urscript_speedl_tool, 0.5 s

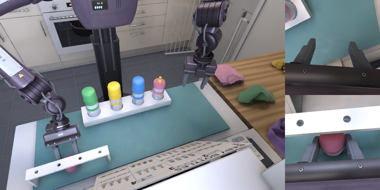R -243 623 243, 24 71 -66, -94 0 -35, 47. L 229 487 516, 0 100 0, 99 0 -17, 64. Base. Camera 670, 2 73 68, 100 -3 0

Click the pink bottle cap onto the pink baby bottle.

speedl(in_tool([-0.020, -0.018, -0.132, 0.04, 0.01, -0.04]), a=5) # right
rq_move(170) # right
speedl(in_tool([0.000, -0.001, 0.000, 0.00, 0.00, 0.00]), a=5) # left
rq_move(106) # left
set_base([0.000, 0.000, 0.000])
